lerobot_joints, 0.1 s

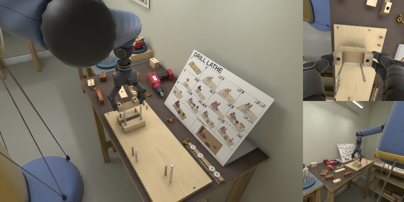R joints 76 66 -100 120 -72 -16 145, 555 -398 129, 0 0 -100, 100 -4 0, 100, tips 0 -63 177, 15 60 178, -15 60 178. Torso joints 937. Base. Camera 244 -1098 749, 42 66 -63, 85 -53 0
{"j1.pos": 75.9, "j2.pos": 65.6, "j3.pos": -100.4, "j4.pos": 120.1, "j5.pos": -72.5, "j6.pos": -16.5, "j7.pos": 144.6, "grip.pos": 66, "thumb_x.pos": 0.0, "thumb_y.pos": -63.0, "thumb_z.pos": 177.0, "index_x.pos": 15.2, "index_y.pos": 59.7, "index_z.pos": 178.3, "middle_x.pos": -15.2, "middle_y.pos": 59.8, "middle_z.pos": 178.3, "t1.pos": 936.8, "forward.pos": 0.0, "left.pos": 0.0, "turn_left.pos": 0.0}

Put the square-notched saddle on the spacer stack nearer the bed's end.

{"j1.pos": 75.0, "j2.pos": 65.6, "j3.pos": -100.5, "j4.pos": 119.6, "j5.pos": -71.6, "j6.pos": -17.0, "j7.pos": 145.0, "grip.pos": 56, "thumb_x.pos": 0.0, "thumb_y.pos": -39.0, "thumb_z.pos": 176.0, "index_x.pos": 15.2, "index_y.pos": 39.7, "index_z.pos": 177.3, "middle_x.pos": -15.2, "middle_y.pos": 39.7, "middle_z.pos": 177.3, "t1.pos": 936.8, "forward.pos": 0.0, "left.pos": 0.0, "turn_left.pos": 0.0}
